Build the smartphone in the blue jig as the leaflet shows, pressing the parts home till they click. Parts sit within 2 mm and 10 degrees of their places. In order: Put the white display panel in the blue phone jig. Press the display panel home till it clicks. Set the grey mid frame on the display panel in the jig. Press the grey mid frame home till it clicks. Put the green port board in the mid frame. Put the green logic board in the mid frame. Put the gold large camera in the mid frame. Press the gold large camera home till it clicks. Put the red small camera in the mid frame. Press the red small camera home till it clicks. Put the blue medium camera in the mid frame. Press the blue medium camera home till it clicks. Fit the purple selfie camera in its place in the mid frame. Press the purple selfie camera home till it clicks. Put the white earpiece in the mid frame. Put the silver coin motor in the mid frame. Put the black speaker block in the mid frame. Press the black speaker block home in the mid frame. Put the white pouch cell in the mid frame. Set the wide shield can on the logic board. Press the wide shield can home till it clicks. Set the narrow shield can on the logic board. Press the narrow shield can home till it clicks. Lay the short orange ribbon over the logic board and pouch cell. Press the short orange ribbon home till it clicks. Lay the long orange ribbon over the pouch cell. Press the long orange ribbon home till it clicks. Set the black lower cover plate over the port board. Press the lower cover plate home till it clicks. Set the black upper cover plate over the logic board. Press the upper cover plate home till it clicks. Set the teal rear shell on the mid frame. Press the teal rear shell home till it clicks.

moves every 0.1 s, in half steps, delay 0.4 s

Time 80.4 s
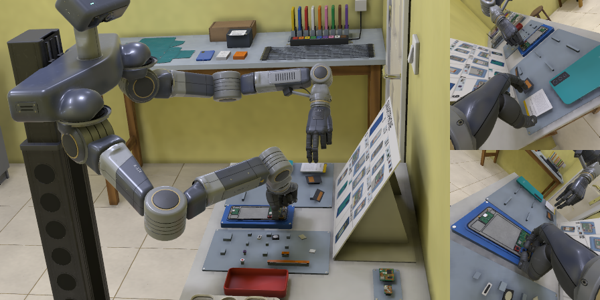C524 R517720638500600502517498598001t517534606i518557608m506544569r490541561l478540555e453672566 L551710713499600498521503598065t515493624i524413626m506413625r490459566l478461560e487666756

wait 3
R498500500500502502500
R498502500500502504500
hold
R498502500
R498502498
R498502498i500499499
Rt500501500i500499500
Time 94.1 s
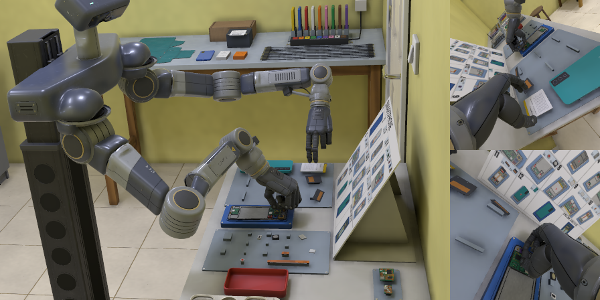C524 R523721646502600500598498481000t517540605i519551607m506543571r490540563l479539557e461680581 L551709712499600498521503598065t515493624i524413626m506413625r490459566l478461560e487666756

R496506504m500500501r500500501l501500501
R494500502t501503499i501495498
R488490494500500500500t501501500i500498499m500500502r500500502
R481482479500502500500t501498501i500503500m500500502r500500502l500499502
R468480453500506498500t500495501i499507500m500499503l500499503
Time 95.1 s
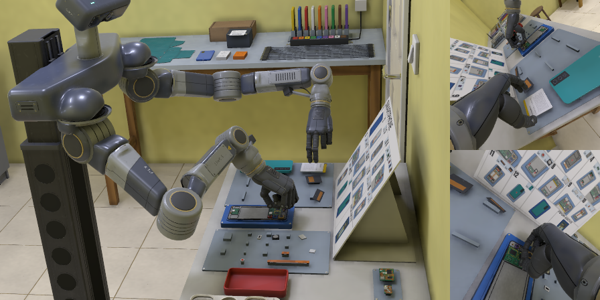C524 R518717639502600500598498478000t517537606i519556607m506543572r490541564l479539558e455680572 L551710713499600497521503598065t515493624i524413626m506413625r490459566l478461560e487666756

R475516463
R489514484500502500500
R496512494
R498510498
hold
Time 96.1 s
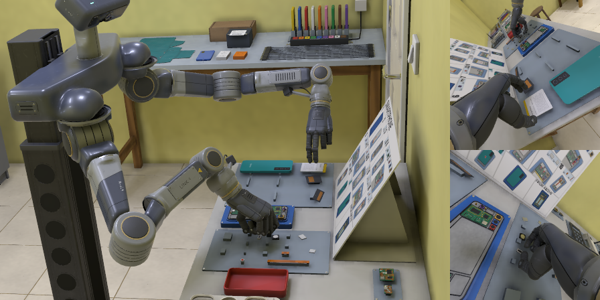C524 R504721617502600500595498470001t517535606i518559608m506543574r490540566l479539560e435683560 L551710713499600498521503598065t515493624i524413626m506413625r490459566l478461560e487666756

hold
R498494500
R500490502t500503500i500496500
R508484514500498500500t500504500
R517480531500494500500i501495500
R532482555500492500500t500502500i501495500
R545488576500490500500i501495500e580486547
R551496586500490500500t500503500i500497500e584482557
R551500586500490500500t500504500
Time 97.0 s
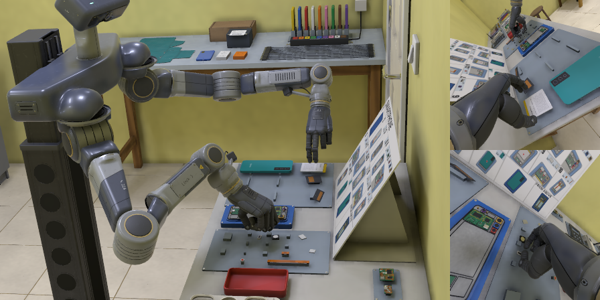C524 R507718621502600500596498472000t517539606i519555608m506543574r490540566l479539560e439682562 L551710712499600498521503598065t515493624i524413626m506413625r490459566l478461560e487666756

R543502574500492500500t500500499i500499499
R532504555500492498500t501502498i501496498m500500498r500501498l500500499
R519504531500494498500i501496498m500500497r500500497l500500497
R508502510m500500497l501500497
R500500502t500502499m500500497r500500497
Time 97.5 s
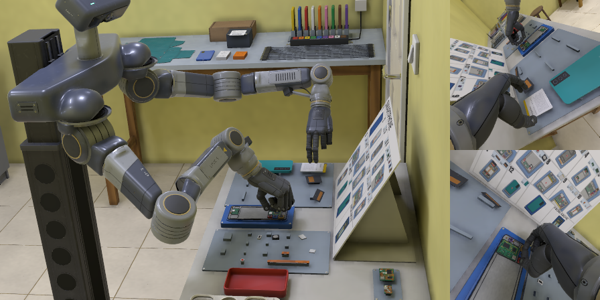C524 R520717642501600499598499481000t517540607i519552609m507543574r490540566l479539560e459679577 L551710713499600498521503598065t515493624i524413626m506413625r490459566l478461560e487666756

Rm500500497l500501498
hold
Rr499501499
hold
Ri500498499
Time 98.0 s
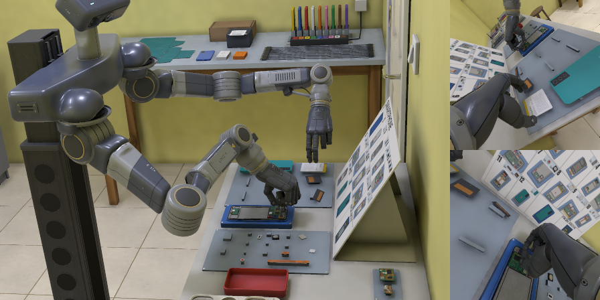C524 R523718647502600499599498484000t518540606i520551608m507543569r491540562l479539556e462679580 L551710713499600498521503598065t515493624i524413626m506413625r490459566l478461560e487666756

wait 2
R498506498
R498512498i500499499
R498512500t500501499
R498512500e498500498
R498512498
R496516498t501507497i501494497
R496516498t503518489i504484489
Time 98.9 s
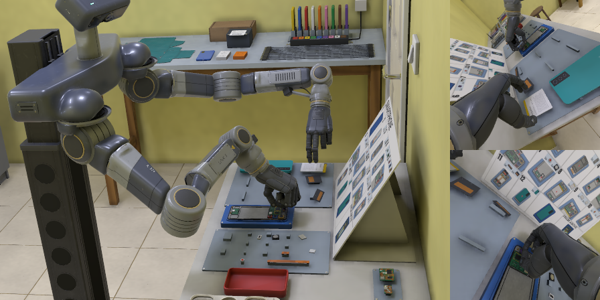C524 R523720646502600499599498484000t517540606i519551608m507543568r490541561l478540555e461680580 L551710713499600497521503598065t515493624i524413626m506413625r490459566l478461560e487666756

Rt505527479i506476479m500501498r500501498l501500498
Rt506529478i507475478m500500497r500501497l501501498
R496514498500500502500m500500497l501501498
Rm500500497r500501497l500501498
R498506498t506528477i507474477
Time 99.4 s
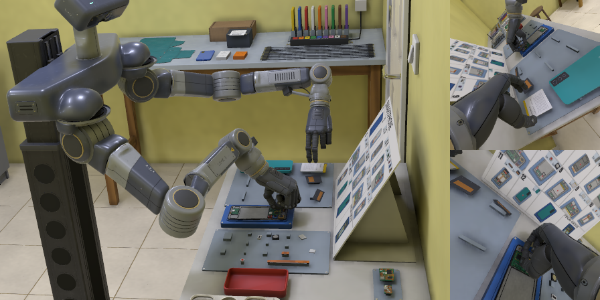C524 R523721647503600500599497484000t517540604i520550606m507543568r490541561l478540555e461680580 L551710713499600497521503598065t515493624i524413626m506413625r490459566l478461560e487666756

R498498498500500502500m500501498l500500498
R498494498r500501499
R498490498t506527475
Rt506526477i507475477
Rt505525479i506476479
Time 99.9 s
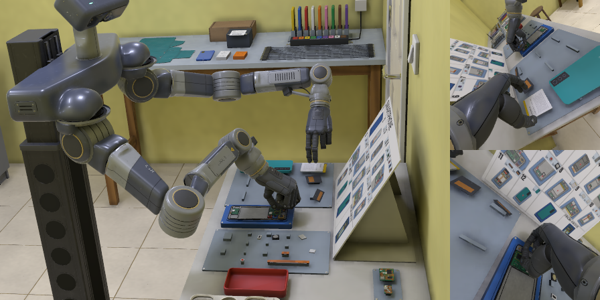C524 R523721647502600500599498484000t517542605i519551607m507544564r490542557l478542552e461680580 L551710713499600497521503598065t515493624i524413626m506413625r490459566l478461560e487666756

Rl500500501
Rt505524480i506477480
Rt505523481i506477481m500500501r500500501
Ri506478481
Rt504519485i505481485m500500499r500500499l500501499
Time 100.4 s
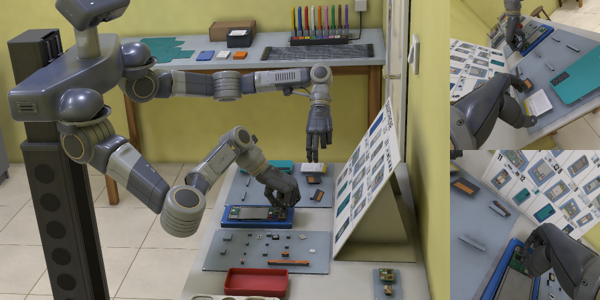C524 R523719646502600500599498484000t517542606i519551608m507545563r490543557l478541552e461679580 L551710713499600498521503598065t515493624i524413626m506413625r490459566l478461560e487666756

Rt503515488i504485488m500501497r500501498l500501498
Rt503513489i504487490
Rt502512490i503488491m500501497r500501498l500501498
Rt502511491i503491492r499501498
R494498496t502509493i503493494
R488494486500502500500t501503496i501499497m500499503r500499501l500499501
R479492469500506500500t500495500i500507501m500498507r500498507l502496505
R466488447500508500500t500490501i499512502m499498513r500497509l501497508e467500459
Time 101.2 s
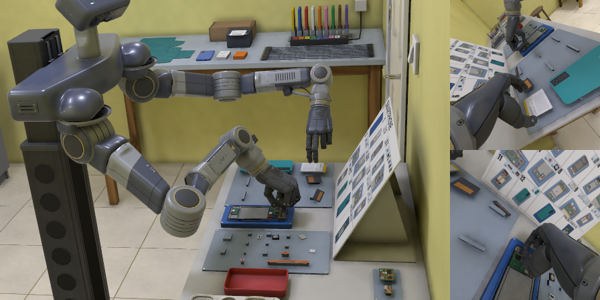C524 R523719646502600500599498484000t517541605i519550607m507546560r490544554l477543549e461679580 L551710713499600497521503598065t515493624i524413626m506413625r490459566l478461560e487666756

R453488426500508500500i499510503m500499508r500498507e448502442
R443492414500510500500t500495501i499505501m500500506l500500504e432506436
R443500414500510500500m500500504r500500502e422510439
R451508424500510500500t500501500i500499500r500500502l501500502e426510453
R462512443500508500500i500498500r500500502
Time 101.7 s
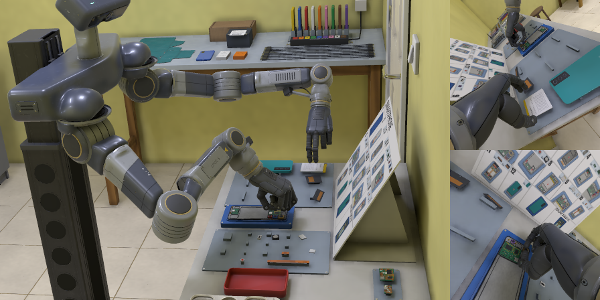C524 R516717635502600500598498479004t517533605i519561608m506543571r490541562l478540556e454680571 L551710713499600497521503598065t515493624i524413626m506413625r490459566l478461560e487666756

R477514467t500502501r500500502
R490514488500502502500l500500501
R498512496
R498508498
R498504500
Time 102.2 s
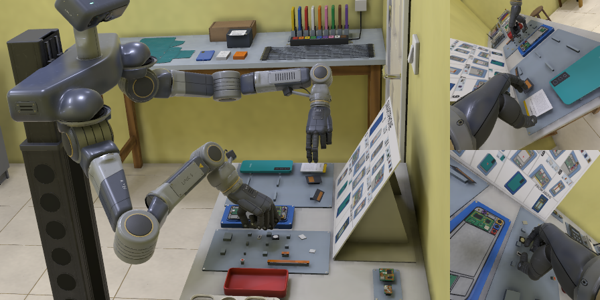C524 R504719618502600500596498471004t517533606i518561608m506543574r490541565l479540559e435683560 L551710712499600498521503598065t515493624i524413626m506413625r490459566l478461560e487666756

hold
R498500500t500501500
hold
hold
hold
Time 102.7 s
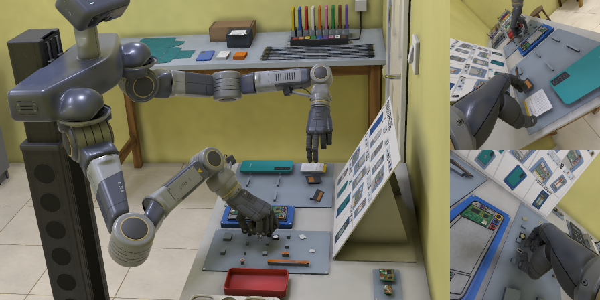C524 R504721617502600500596499471003t517534607i518561608m506543574r490541566l478539559e435684560 L551710713499600498521503598065t515493624i524413626m506413625r490459566l478461560e487666756

hold
R498494500
R500488502t500503500i500497500
R508482514498498498500i500496500
R519480531498494498500t500503500i500496500
R534482555500492500500i500496500e565486530
R545488576500492500500t500502500i501496500e580484547
R551494586500490500500i501496500e582488561
R553500586500490500500t500504499e572492565
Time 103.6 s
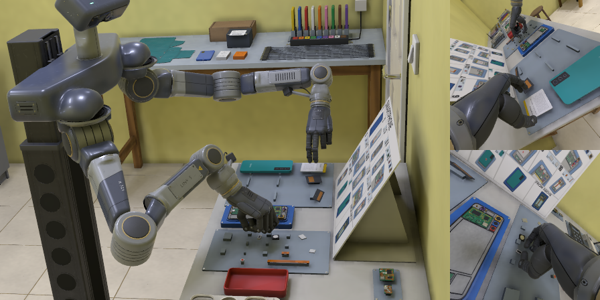C524 R506719619502600499596498472000t517537607i518558608m506543574r490541566l478539559e439683562 L551710712499600498521503598065t515493624i524413626m506413625r490459566l478461560e487666756

R543504574500490498500t500504499e556492556
R532504557500492498500t501508495i501493495m500500499r500500499l501500499e539492541
R519504533t503517488i503483487m500500497r500500497l501500498
R508502512502498498500t502514491i503486490l501500497
R500500500502498498500t502509495i502491494m500500497r500500497
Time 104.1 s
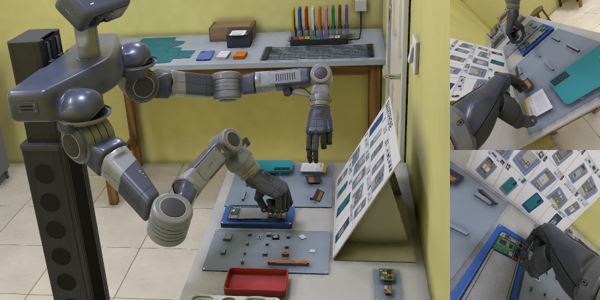C524 R519717640501600499598499480000t517540607i519553609m506543574r490541566l478540559e459679577 L551710713499600498521503598065t515493624i524413626m506413625r490459566l478461560e487666756

R498500498t501503498i501496498m500500497r500500497l501500498
Rt500499500i501500500m500500497r500500497l500500498
Rm500500497r500500497l500500498
Ri500500499m500500497l500501498
Rm500501498r500501499l500501499
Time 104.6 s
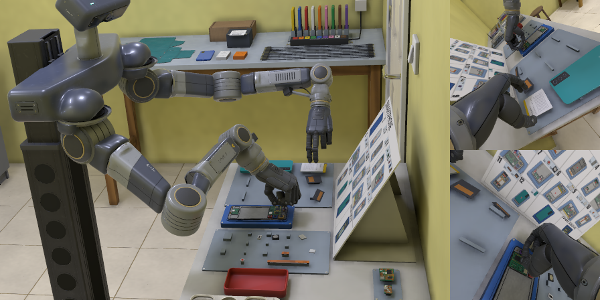C524 R523718647502600500599498484000t517542605i519551607m506543571r490541563l479540556e462679580 L551710713499600498521503598065t515493624i524413626m506413625r490459566l478461560e487666756

hold
Rm500500501r500501501l500500501
Rt501501499
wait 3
Ri500498500
R498498498t500501500
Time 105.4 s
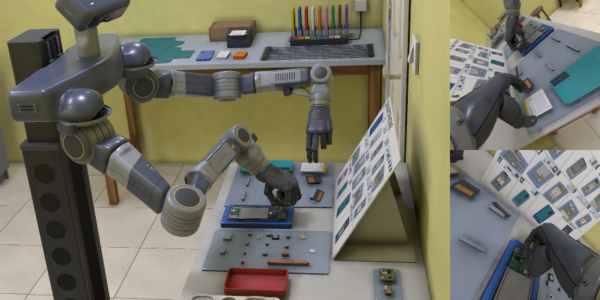C524 R523718647502600500599498484000t518540605i520552608m506544567r490542560l478540555e462679580 L551710713499600498521503598065t515493624i524413626m506413625r490459566l478461560e487666756

Ri500498499
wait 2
R496504498
R496508500
R498512500
R498512500
R498510498
R498512498t501507497i501494497m500500501
R496516498498500502500t503518488i503484488
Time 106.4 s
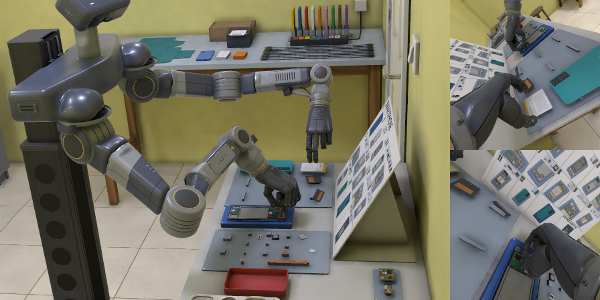C524 R523720647502600500599498484000t517540606i519552607m506544567r490542560l478540555e461680580 L551710713499600498521503598065t515493624i524413626m506413625r490459566l478461560e487666756

R496520498t505527479i506476479m500500499r500500499l500500499
Rt506528477i506475478m500500497r500501497l500501498
Rt506528478i506474479
Rm500500497r500501497l500501498
Ri506474478m500501498
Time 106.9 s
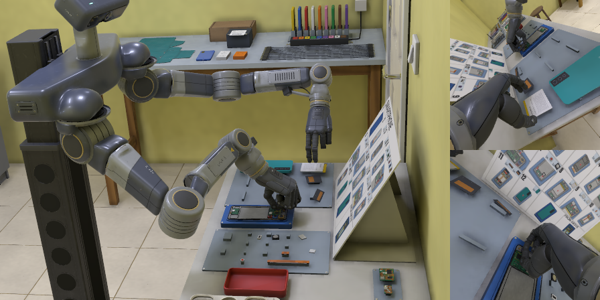C524 R523721647503600499599497484000t517541604i520552605m506544568r490542560l478540554e461680580 L551709713499600497521503598065t515493624i524413626m506413625r490459566l478461560e487666756

R498518498m500501498
R498508498
R498498498
R498492498t506527477l500500499
R498488498t506526476
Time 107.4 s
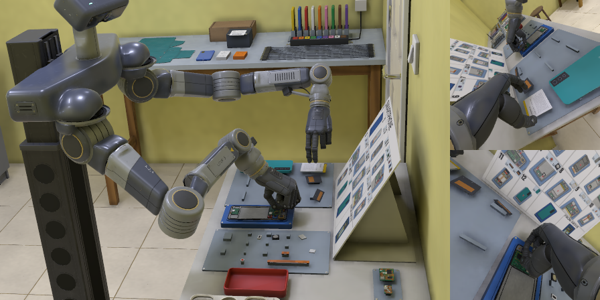C524 R523721647503600499599497484000t517542605i520552606m506545564r490543556l478542552e461681580 L551710713499600497521503598065t515493624i524413626m506413625r490459566l478461560e487666756

Rt507526475i507473475
R496494500
hold
hold
hold
